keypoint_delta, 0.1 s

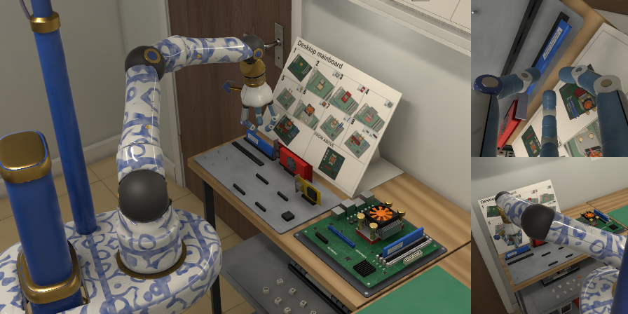R 29 1128 1760, 9 99 7, 82 -11 56, 26, tips 0 -21 146, 19 10 146, -18 10 147. Base. Camera 1212, -2 57 82, 100 4 0

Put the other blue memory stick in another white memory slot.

R512517509482497489476506484i500500500m500500499 B500500500
